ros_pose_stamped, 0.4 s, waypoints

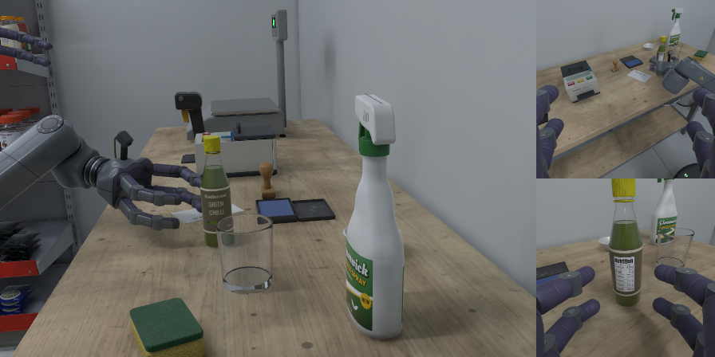R 475 -484 968, 23 -95 -21, -97 -24 -1, 68, tips 22 -44 175, 22 43 176, -22 43 176, -22 -42 175. L 498 99 1214, 30 -87 -40, -95 -29 -8, 151, tips 22 88 176, 22 -88 176, -22 -88 176, -22 88 176. Camera -105 -1164 1244, 74 62 -26, 64 -77 -4
right_pose: {position: {x: 0.4750, y: -0.4838, z: 0.9676}, orientation: {x: 0.609, y: -0.482, z: 0.497, w: 0.387}}
right_gripper: {position: 0.0682}
right_thumb: {thumb_x: 0.0221, thumb_y: -0.0443, thumb_z: 0.1755}
right_index: {index_x: 0.0221, index_y: 0.0431, index_z: 0.1757}
right_middle: {middle_x: -0.0221, middle_y: 0.0431, middle_z: 0.1757}
right_ring: {ring_x: -0.0221, ring_y: -0.0421, ring_z: 0.1752}
left_pose: {position: {x: 0.4981, y: 0.0991, z: 1.2138}, orientation: {x: 0.658, y: -0.516, z: 0.460, w: 0.299}}
left_gripper: {position: 0.1513}
left_thumb: {thumb_x: 0.0221, thumb_y: 0.0876, thumb_z: 0.1759}
left_index: {index_x: 0.0221, index_y: -0.0877, index_z: 0.1758}
left_middle: {middle_x: -0.0221, middle_y: -0.0877, middle_z: 0.1758}
left_ring: {ring_x: -0.0221, ring_y: 0.0877, ring_z: 0.1758}

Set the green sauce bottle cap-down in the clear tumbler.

right_pose: {position: {x: 0.4855, y: -0.5279, z: 0.9594}, orientation: {x: 0.611, y: -0.481, z: 0.494, w: 0.390}}
right_gripper: {position: 0.0595}
right_thumb: {thumb_x: 0.0221, thumb_y: -0.0386, thumb_z: 0.1761}
right_index: {index_x: 0.0221, index_y: 0.0377, index_z: 0.1760}
right_middle: {middle_x: -0.0221, middle_y: 0.0377, middle_z: 0.1760}
right_ring: {ring_x: -0.0221, ring_y: -0.0370, ring_z: 0.1758}
left_pose: {position: {x: 0.4982, y: 0.0991, z: 1.2138}, orientation: {x: 0.658, y: -0.516, z: 0.460, w: 0.299}}
